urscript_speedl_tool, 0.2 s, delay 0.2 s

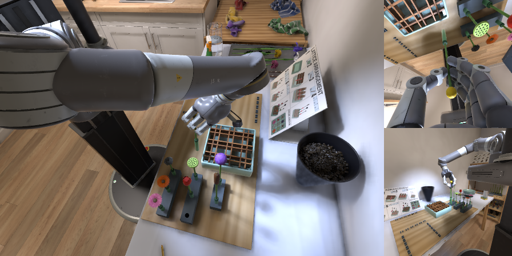R -40 530 416, -50 84 19, -56 -16 -81, 1, tips 0 -12 176, 30 6 177, 0 12 179, -30 7 177. Base. Camera 835, -8 80 59, 100 10 0

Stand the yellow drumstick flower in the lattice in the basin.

speedl(in_tool([0.013, -0.239, -0.037, -0.08, -0.01, -0.07]), a=5)
rq_move(255)
set_thumb([0.000, 0.000, 0.000])
set_index([0.000, 0.000, 0.000])
set_middle([0.000, 0.000, 0.000])
set_ring([0.000, 0.000, 0.000])
set_base([0.000, 0.000, 0.00])
